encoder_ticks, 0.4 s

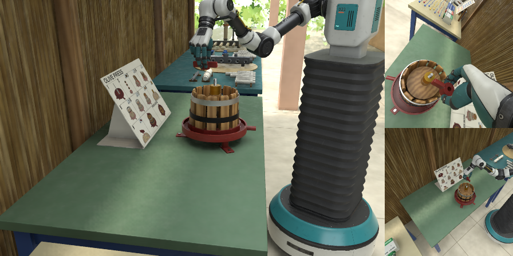R joints 54 19 76 28 -98 -14, 623 -343 292, -7 3 -100, 97 25 -6, 26, tips 15 25 124, 24 65 126, 6 67 125, -10 43 56, -22 42 51. Torso joints 368. Base. Camera 1734 495 560, -72 -59 -36, -63 78 0
2666,2268,2914,2368,934,1890,26,15,25,124,24,65,126,6,67,125,-10,43,56,-22,42,51,368,0,0,2048

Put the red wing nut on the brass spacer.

2678,2204,2889,2384,957,1757,12,18,49,116,22,53,122,6,55,120,-11,43,56,-21,42,51,368,0,0,2048
